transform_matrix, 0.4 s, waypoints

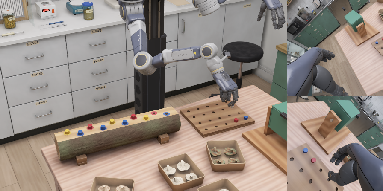R 629 -22 991, 0 -1 -100, 97 24 0, 23, tips 15 28 124, 24 66 125, 7 66 125, -10 40 66, -21 39 60. L 458 320 1236, 0 0 -100, -100 0 0, 96, tips 15 12 123, 21 -106 124, 4 -106 125, -13 -107 122, -28 -104 102. Base. Camera 1801 -1053 1915, -76 40 -51, 47 88 -1
right matrix: -0.239 0.971 -0.002 0.629 0.971 0.239 -0.006 -0.022 -0.006 -0.004 -1.000 0.991; gripper: 0.023; thumb: 0.015 0.028 0.124; index: 0.024 0.066 0.125; middle: 0.007 0.066 0.125; ring: -0.010 0.040 0.066; little: -0.021 0.039 0.060
left matrix: 0.001 -1.000 -0.002 0.458 -1.000 -0.001 0.001 0.320 -0.001 0.002 -1.000 1.236; gripper: 0.096; thumb: 0.015 0.012 0.123; index: 0.021 -0.106 0.124; middle: 0.004 -0.106 0.125; ring: -0.013 -0.107 0.122; little: -0.028 -0.104 0.102
base: 0.000 0.000 0.000

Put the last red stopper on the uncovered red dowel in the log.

right matrix: -0.292 0.956 0.001 0.646 0.956 0.292 -0.003 0.031 -0.003 0.001 -1.000 0.936; little: -0.021 0.039 0.059
left matrix: 0.000 -1.000 -0.002 0.458 -1.000 0.000 0.001 0.320 -0.001 0.002 -1.000 1.236
